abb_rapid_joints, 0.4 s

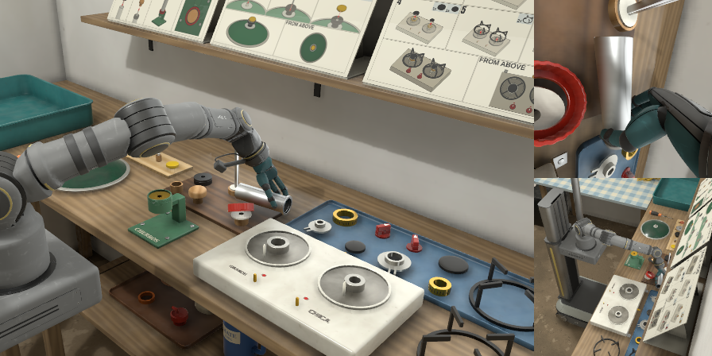R joints -148 -68 -126 66 -88 55 -5, 645 -112 864, -7 -68 -73, 84 35 -41, 30, tips 23 18 104, 17 62 105, 2 60 104. Torso joints 542. Base. Camera -252 -895 1499, 66 61 -43, 69 -73 2
MoveAbsJ [-148.3,-68.3,-126.0,66.2,-88.5,55.0,-5.0], vmax, fine, tool0;
g_MoveTo 29.8;
Set_thumb [23.2,18.5,103.8];
Set_index [16.7,61.9,105.2];
Set_middle [2.3,59.9,104.2];
Set_torso [542.3];
Set_base [0.0,0.0,0.0];

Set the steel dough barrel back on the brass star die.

MoveAbsJ [-148.4,-68.3,-127.1,67.1,-91.2,52.7,-2.5], vmax, fine, tool0;
g_MoveTo 15.1;
Set_thumb [19.7,55.4,87.8];
Set_index [16.8,34.1,95.1];
Set_middle [3.6,46.8,100.1];
